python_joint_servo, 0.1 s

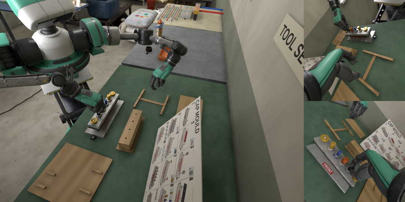R joints 118 39 -108 125 77 -44 37, 401 31 113, 3 1 -100, 53 85 2, 7, tips 16 35 124, 24 57 125, 7 57 126, -10 43 56, -22 42 51. L joints 59 77 -40 92 119 -94 -74, 435 367 134, -1 -1 -100, 0 100 -1, 31, tips 15 -24 125, 24 -70 126, 7 -70 126, -10 -40 66, -21 -39 60. Torso joints 232. Base. Camera 968 -104 702, -56 46 -70, 60 80 4
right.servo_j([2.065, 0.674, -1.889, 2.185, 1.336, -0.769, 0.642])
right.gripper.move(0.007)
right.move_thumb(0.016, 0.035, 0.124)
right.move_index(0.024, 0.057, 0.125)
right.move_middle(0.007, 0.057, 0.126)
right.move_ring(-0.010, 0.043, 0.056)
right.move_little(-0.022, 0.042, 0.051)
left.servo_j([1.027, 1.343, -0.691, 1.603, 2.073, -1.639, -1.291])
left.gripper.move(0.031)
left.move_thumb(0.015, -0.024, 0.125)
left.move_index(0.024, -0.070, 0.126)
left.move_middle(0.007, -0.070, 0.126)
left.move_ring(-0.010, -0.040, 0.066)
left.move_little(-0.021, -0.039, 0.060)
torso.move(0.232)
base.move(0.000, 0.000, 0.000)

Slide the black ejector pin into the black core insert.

right.servo_j([2.064, 0.675, -1.890, 2.186, 1.335, -0.769, 0.641])
right.gripper.move(0.000)
right.move_thumb(0.016, 0.043, 0.121)
right.move_index(0.023, 0.052, 0.124)
right.move_middle(0.006, 0.052, 0.124)
right.move_little(-0.021, 0.042, 0.051)
left.servo_j([1.027, 1.343, -0.691, 1.604, 2.073, -1.639, -1.291])
left.move_middle(0.007, -0.071, 0.126)
left.move_little(-0.021, -0.039, 0.059)
